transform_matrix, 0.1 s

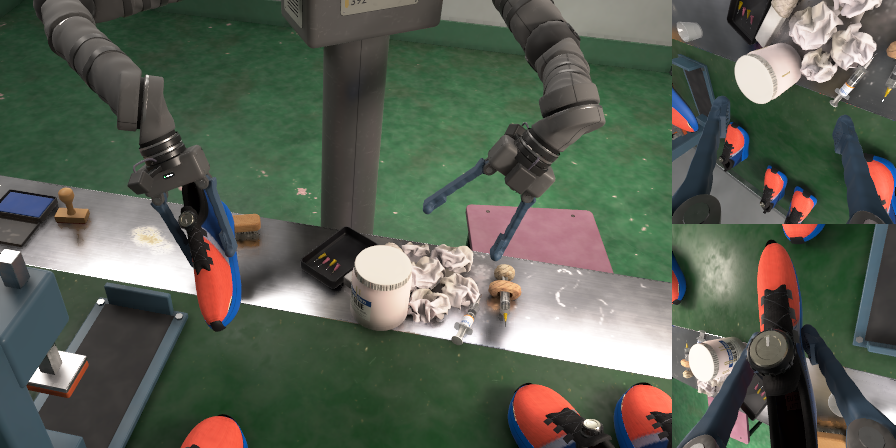R 528 -492 196, 48 22 -85, -30 -87 -39, 42. L 635 -100 203, -11 -53 -84, 56 66 -50, 124. Camera 1322 -648 956, -68 32 -66, 40 92 3
right matrix: 0.825 -0.302 0.477 0.528 -0.444 -0.870 0.216 -0.492 0.349 -0.390 -0.852 0.196; gripper: 0.042
left matrix: -0.822 0.559 -0.108 0.635 0.522 0.665 -0.534 -0.100 -0.226 -0.496 -0.838 0.203; gripper: 0.124

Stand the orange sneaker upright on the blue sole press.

right matrix: 0.786 -0.424 0.450 0.525 -0.484 -0.875 0.020 -0.541 0.386 -0.234 -0.893 0.175; gripper: 0.034
left matrix: -0.758 0.651 -0.018 0.643 0.583 0.666 -0.465 -0.090 -0.291 -0.364 -0.885 0.173
